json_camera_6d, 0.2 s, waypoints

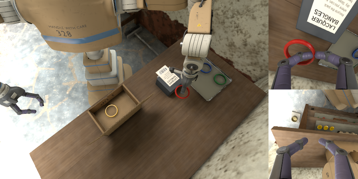R -462 86 642, 31 51 81, 68 -71 19, 26, tips 0 -21 146, 0 21 147. L 259 -11 702, 17 41 89, 42 -85 31, 1, tips 0 11 129, 0 -7 130. Base. Camera 1585, -3 -36 -93
{"right": {"position": [-0.462, 0.086, 0.642], "rotation": [-0.669, -0.488, 0.560, 0.677, -0.711, 0.189], "gripper": 0.026, "thumb": [0.000, -0.021, 0.146], "index": [0.000, 0.021, 0.147]}, "left": {"position": [0.259, -0.011, 0.702], "rotation": [-0.891, -0.321, 0.320, 0.419, -0.853, 0.312], "gripper": 0.001, "thumb": [0.000, 0.011, 0.129], "index": [0.000, -0.007, 0.130]}, "base": [0.000, 0.000, 0.000]}

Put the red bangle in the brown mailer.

{"right": {"position": [-0.462, 0.086, 0.642], "rotation": [-0.669, -0.488, 0.561, 0.677, -0.711, 0.189], "gripper": 0.027, "thumb": [0.000, -0.021, 0.146], "index": [0.000, 0.021, 0.147]}, "left": {"position": [0.191, -0.027, 0.705], "rotation": [-0.883, -0.347, 0.316, 0.442, -0.841, 0.311], "gripper": 0.000, "thumb": [0.000, 0.007, 0.127], "index": [0.000, -0.001, 0.126]}, "base": [0.000, 0.000, 0.000]}
